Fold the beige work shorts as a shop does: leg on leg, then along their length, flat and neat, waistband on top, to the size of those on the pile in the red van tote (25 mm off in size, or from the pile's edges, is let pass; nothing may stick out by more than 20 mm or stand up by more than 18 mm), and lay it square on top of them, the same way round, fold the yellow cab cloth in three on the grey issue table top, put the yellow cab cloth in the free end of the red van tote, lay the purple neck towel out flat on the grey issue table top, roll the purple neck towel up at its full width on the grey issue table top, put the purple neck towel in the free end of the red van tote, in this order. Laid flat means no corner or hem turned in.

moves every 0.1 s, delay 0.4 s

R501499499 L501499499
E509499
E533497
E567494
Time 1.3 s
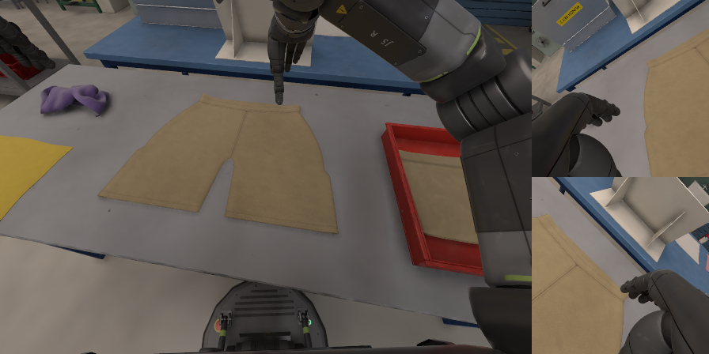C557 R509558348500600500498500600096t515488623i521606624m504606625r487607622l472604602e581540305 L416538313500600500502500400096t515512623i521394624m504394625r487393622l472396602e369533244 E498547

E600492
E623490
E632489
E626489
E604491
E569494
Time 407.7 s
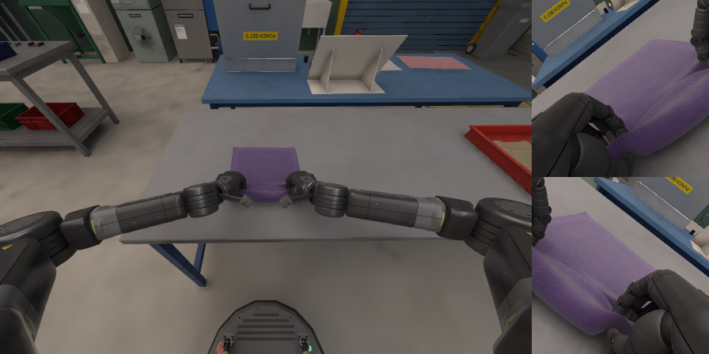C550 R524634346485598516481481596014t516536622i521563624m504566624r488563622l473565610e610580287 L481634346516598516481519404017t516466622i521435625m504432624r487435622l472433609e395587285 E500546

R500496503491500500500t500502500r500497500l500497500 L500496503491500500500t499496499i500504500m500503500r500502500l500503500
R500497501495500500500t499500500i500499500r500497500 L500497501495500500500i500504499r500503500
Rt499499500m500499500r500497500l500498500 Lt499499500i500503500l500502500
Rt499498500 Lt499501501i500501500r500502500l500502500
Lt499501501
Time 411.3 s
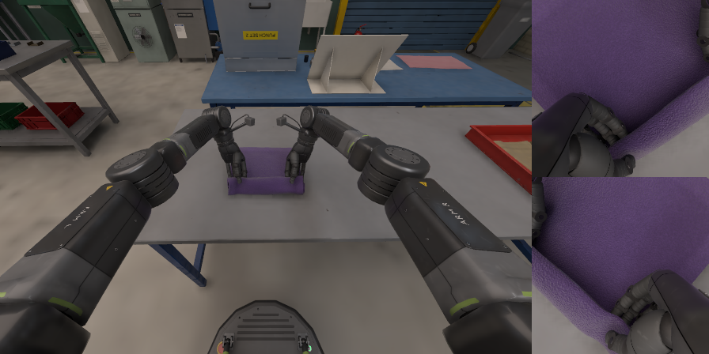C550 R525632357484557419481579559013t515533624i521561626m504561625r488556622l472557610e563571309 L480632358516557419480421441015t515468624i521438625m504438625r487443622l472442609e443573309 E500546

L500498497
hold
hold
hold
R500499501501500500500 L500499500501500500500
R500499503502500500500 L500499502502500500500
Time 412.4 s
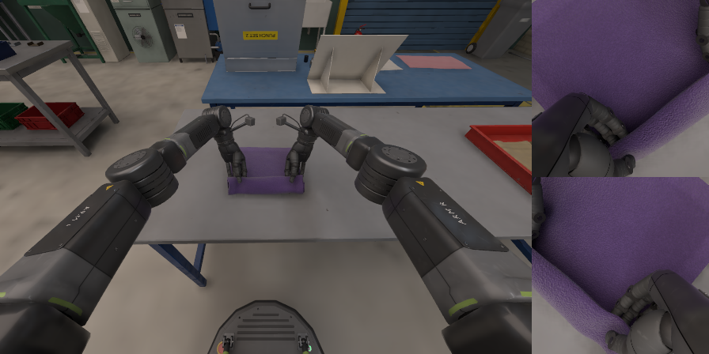C550 R525632359485559421481577561013t515533624i521561626m504561625r488556622l472557610e561571309 L480632359515559421481423439015t515468624i521438625m504438625r487443622l472442609e442573309 E500546

R500497502514500500500 L500497501514500500500e470500495
R500498502514500500500t499500500i500501500m500501500r500502500l500503500 L500498501514500500500t500501500i500499500m500499500r500498500l500498500
R499498502514500500500t500498500r500505500l500506500e524496495 L500498502514500500500t500502500i500498500m500498500r500494500l500494500
R500498502514500501500t500494500i500505500m500505500r500508499l499510500 L500498503514500500500t500504500i500496500m500495500r500491500l500492500
R500497503514500501500t500497500i500502500m500502500r500506500l500506500 L500498503514500500500t500503500i500497500m500497500l501493500
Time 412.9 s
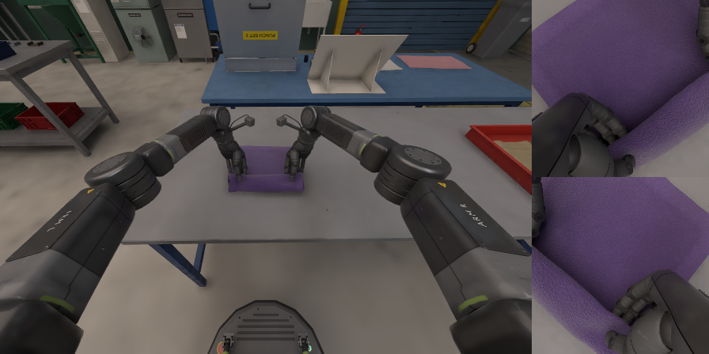C550 R525632362485573433481565574013t515533624i521561626m504561625r488556622l472557610e574571308 L480633362515573433481436426015t515468624i521438625m504438625r487443622l472442609e430574307 E500546

R500498503514500500500t500495500i500505500m500505500r500508500l501507500 L501497503514500500500t500504500i500496500m500496500r500494500l501493500
R499498503514500500500t500498500i500502500m500502500r500504500l501503500 L501498502514500500500l500496500
R499498502512500500500t500496500i500504500m500504500r500505500l500504500 L500498502512500500500t500503500i500497500m500497500r500497500l500497500
R500499501509500500500 L500499501508500500500l500498500
L500499501504500500500
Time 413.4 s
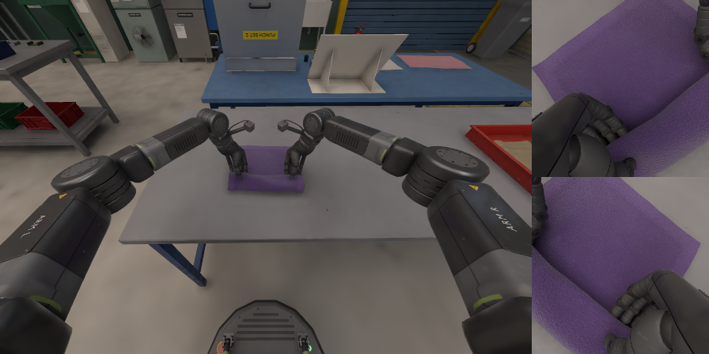C550 R525632364485586451481546587021t515529624i521565626m504565625r488565622l472567610e585569305 L480632364515586452481455413024t515472624i521434625m504434625r487434622l473432609e419574304 E500546

hold
L500499499
hold
R500498499
L500499498
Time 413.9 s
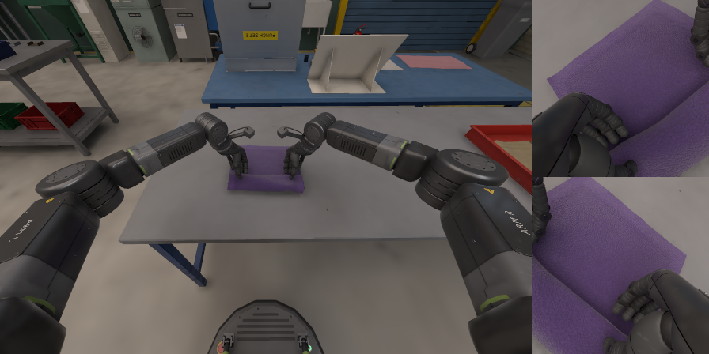C550 R524632366485592463481534592029t515525624i521569626m504569625r488570622l472571610e590569303 L480632366515592463480466408030t515475624i521431625m504431625r487431622l473429609e415575303 E500546

R500498497 L500499497 B502500500
R500499495 L500499496 B503500500
R500500494 L500499495 B505500500
R500500493 L500500493 B506500500
R500499491 L500499490 B508500500
R500499489 L499499488 B510500500
R500499487 L500498487 B511500500
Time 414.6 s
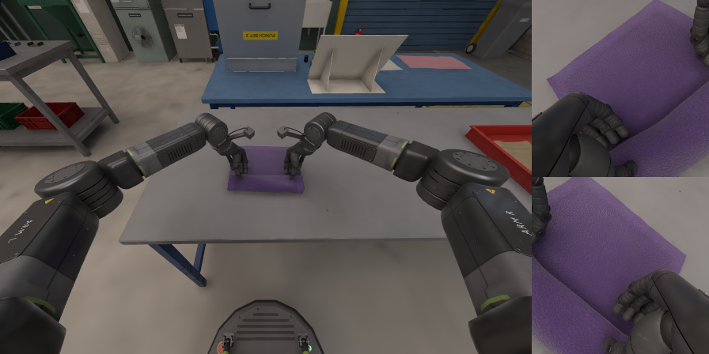C550 R525632365485592463481534592029t515525624i521569626m504569625r488570622l472571610e590569303 L480632365515592463480466408030t515475624i521431625m504431625r487431622l473429609e414575303 E500546

R500499486 L500499487 B512500500
R500499485e509497496 L500499485e491498495 B513500500
R500498484 L500499483e490498495 B514500500
R500498483 L500498483e491499495 B515500500
R500499481 L500499482e490501494 B516500500
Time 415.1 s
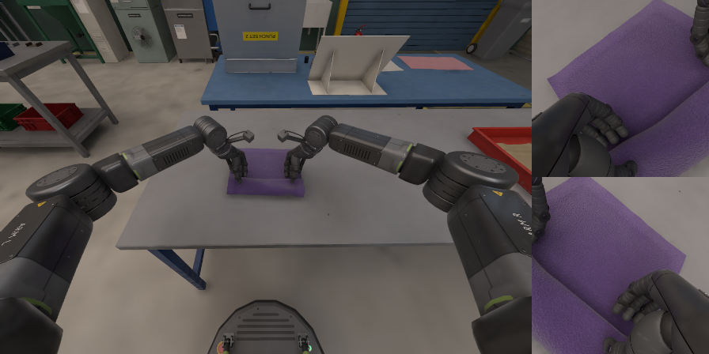C550 R525632361485592463481534592029t515525624i521569626m504569625r488570622l472571610e594569302 L480632360515592463480466408030t515475624i521431625m504431625r487431622l473429609e411576301 E500546

R500499481 L500499482e490501494 B517500500
R500499481 L500500481e490501494 B517500500
R500499481 L501499481e491501494 B517500500
R500499481 L500499481e491500494 B517500500
R500499480 L501498480 B517500500
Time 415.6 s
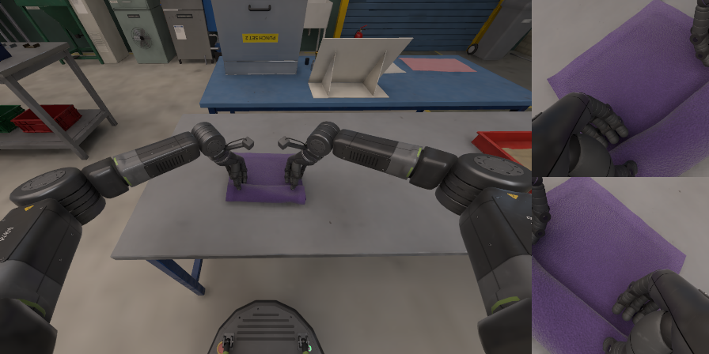C550 R525632353485592463481534592029t515525624i521569626m504569625r488570622l472571610e599568300 L480632353515592463480466408030t515475624i521431625m504431625r487431622l473429609e406576299 E500546

R500499481 L500499481 B516501500
R500499482 L500499482 B516501500
R500499482 L500499482 B516500500
R500499483 L500499483 B515500500
R501500485 L501499484 B513500500
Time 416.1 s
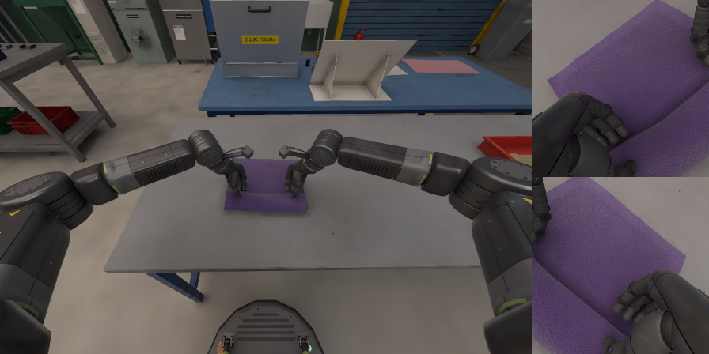C550 R524632344485592463481534592029t515525624i521569626m504569625r488570622l472571610e603568297 L480632344515592463481466408030t515475624i521431625m504431625r487431622l473429609e401576296 E500546

R501499485 L500498485 B513500500
R500498485 L500498486 B512500500
R500499488 L500499488 B510500500
R500499489 L500500489 B509500500
R500499491 L500499491 B508500500
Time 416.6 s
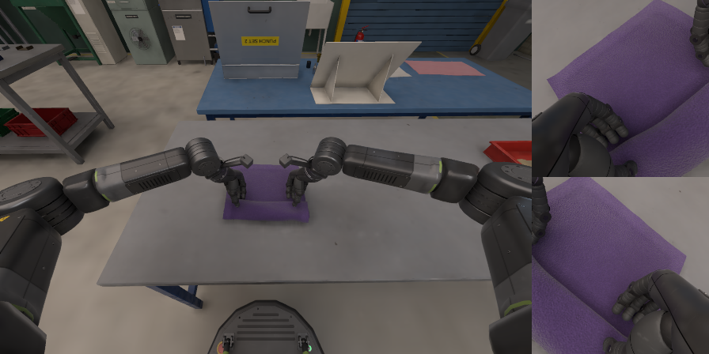C550 R525632336485592463481534592029t515525624i521569626m504569625r488570622l472571610e606568294 L480632336515592463480466408030t515475624i521431625m504431625r487431622l473429609e398576293 E500546

R500499493 L500499493 B506500500
R500499495 L500499495 B504500500
R500499496 L500499496
hold
R500499498
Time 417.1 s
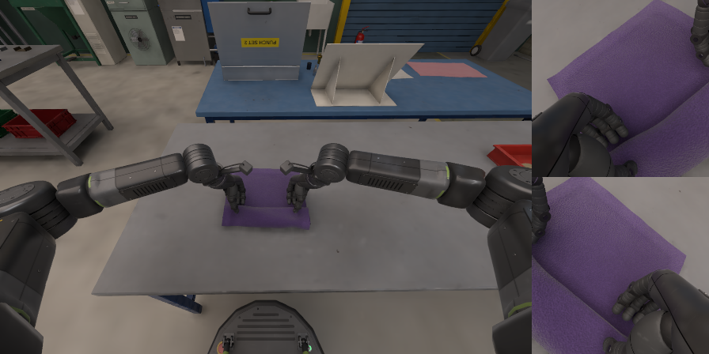C550 R525632331485592463481534592029t515525624i521569626m504569625r488570622l472571610e608569293 L480632331515592463480466408030t515475624i521431625m504431625r487431622l473429609e397577292 E500546

L500499499
hold
hold
R500496499503500500500
R499492497506500500500t500499500i500501500m500501500r500501500l501501500
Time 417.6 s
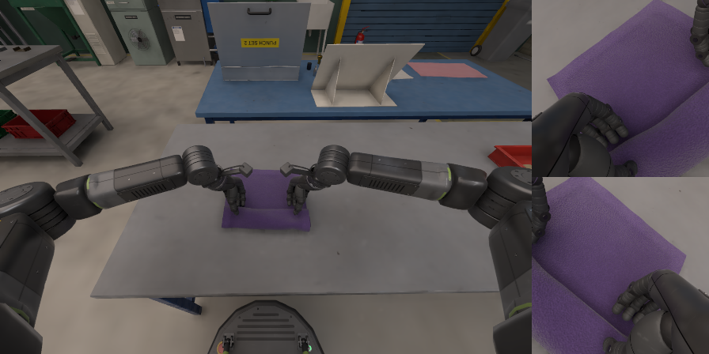C550 R525632330485592463481534592029t515525624i521569626m504569625r488570622l472571610e608569292 L480632330515592463480466408030t515475624i521431625m504431625r487431622l473429609e397577291 E500546

R499488496510500500500
R499487495513500500500t500498500i500502500m500502500r500502500l500502500
R499489495513500500500t500497500i500502500m500502500r500502500l500503500
R499492494511500501500i500502500r500502500
R500495493509500501500t500496500i500504500m500504500r500504500l500504500
R500496491508500500500t500498500i500502500m500502500r500502500l500502500
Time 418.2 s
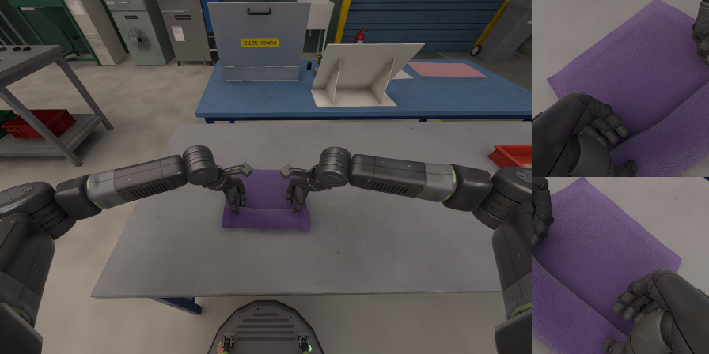C550 R524630330485595471481526595031t515524624i521570626m504570625r488570622l473572610e610568291 L480632330515592463480466408030t515475624i521431625m504431625r487431622l473429609e397577291 E500546

R500496490507500500500t500495500i500505500m500505500r500504500l500505500
R500496489507500500500t500498500i500502500m500502500r500502500l500502500
R500497489507500500500t500494500i500505500m500505500r500505500l500505500
R500498489508500500500t500498500i500501500m500502500r500502500l500501500
R500499489508500500500t500494500i500505500m500505500r500506500l500505499
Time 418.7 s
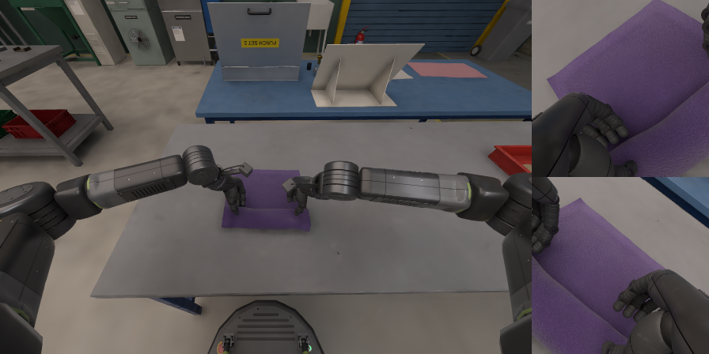C550 R524627328485598488481509598039t515520624i521574626m504574625r488575622l472576610e613569288 L480632330515592463480466408030t515475624i521431625m504431625r487431622l473429609e397577291 E500546

R500499489509500500500t500498500i500502500m500501500r500502500l500502499e502504496
R500501488511500500500t500495500i500506500m500505500r500505500l500505500
R500503487513500500500t500498500i500502500m500502500r500501500l500502500
R500506487514500500500t500495500i500505500m500505500r500505500l501502501
R500507489515500500500l501501500
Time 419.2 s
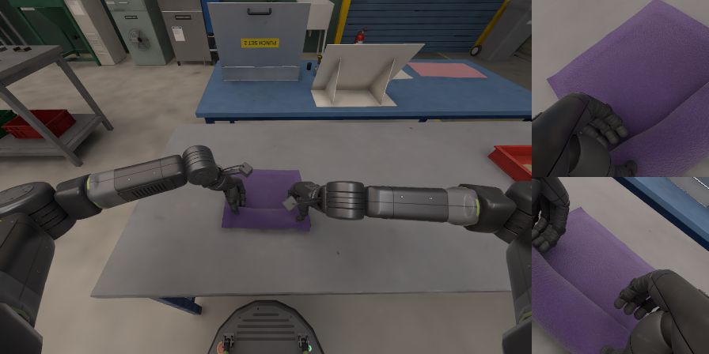C550 R524626323485599500481497598051t515514624i521580626m504580625r488581622l472582609e615572286 L480632330515592463480466408030t515475624i521431625m504431625r487431622l473429609e397577291 E500546

R500509493515500500500l500502500
R500510495515500500500l500502499
R499510498513500500500
R499508498510500500500l500501500e498512496
hold
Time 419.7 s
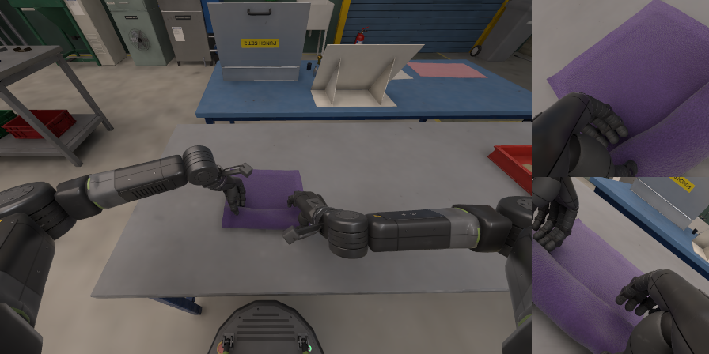C550 R524629319485596522481475595062t514508624i521585626m504585625r487586622l473586610e615580282 L480633331515592463480466408030t515475624i521431625m504431625r487431622l473429609e397577291 E500546

R500501499
hold
hold
hold
L500495498503500500500
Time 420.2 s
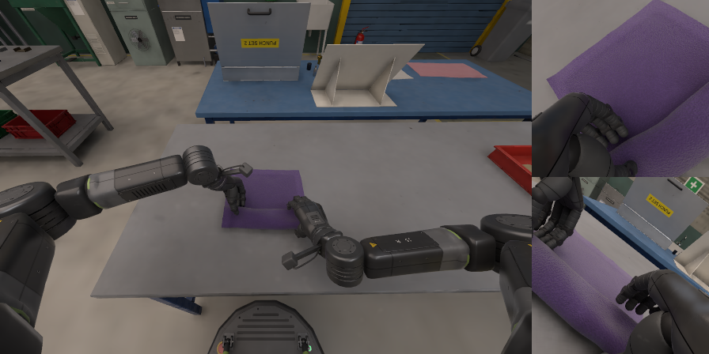C550 R524632319485591537481460590063t515508624i521586626m503586625r487587622l473589609e615585280 L480632331515592463480466408030t515475624i521431625m504431625r487431622l473429609e397577292 E500546

L501490498507500500500t500501500i500499500m500499500r500498500l500499500
L501487496511500500500
L501486495513500500500t500503500i500497500m500497500r500497500l500497500
L501489493513500500500t500504500i500497500m500497500r500497500l500497500
L500492493511500499500l500497500
L500495492509500500500t501504500i500496500m500496500r500496500l500496500
